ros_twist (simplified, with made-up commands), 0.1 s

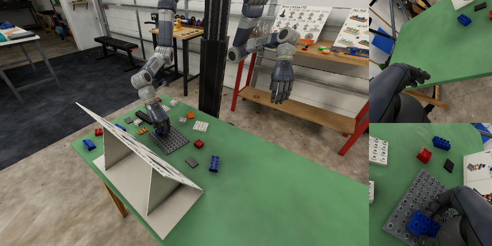R 533 -66 28, -2 -5 -100, 50 86 -5, 25, tips 15 26 124, 23 66 125, 6 66 125, -10 43 56, -22 42 51. L 287 371 164, 0 0 -100, -99 -11 0, 96, tips 15 12 123, 21 -106 124, 4 -106 125, -13 -107 122, -28 -104 102. Base. Camera 1061 266 563, -71 -30 -63, -37 93 -2

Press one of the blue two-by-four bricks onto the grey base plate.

right_twist: {linear: {x: -0.010, y: -0.007, z: -0.030}, angular: {x: -0.03, y: 0.05, z: -0.01}}
right_gripper: {position: 0.011}
right_thumb: {thumb_x: 0.000, thumb_y: 0.000, thumb_z: 0.000}
right_index: {index_x: 0.000, index_y: 0.000, index_z: 0.000}
right_middle: {middle_x: 0.000, middle_y: 0.000, middle_z: 0.000}
right_ring: {ring_x: 0.000, ring_y: 0.000, ring_z: 0.000}
right_little: {little_x: 0.000, little_y: 0.000, little_z: 0.000}
left_twist: {linear: {x: 0.000, y: 0.000, z: 0.000}, angular: {x: 0.00, y: 0.00, z: 0.00}}
left_gripper: {position: 0.096}
left_thumb: {thumb_x: 0.000, thumb_y: 0.000, thumb_z: 0.000}
left_index: {index_x: 0.000, index_y: 0.000, index_z: 0.000}
left_middle: {middle_x: 0.000, middle_y: 0.000, middle_z: 0.000}
left_ring: {ring_x: 0.000, ring_y: 0.000, ring_z: 0.000}
left_little: {little_x: 0.000, little_y: 0.000, little_z: 0.000}
cmd_vel: {linear: {x: 0.000, y: 0.000}, angular: {z: 0.00}}
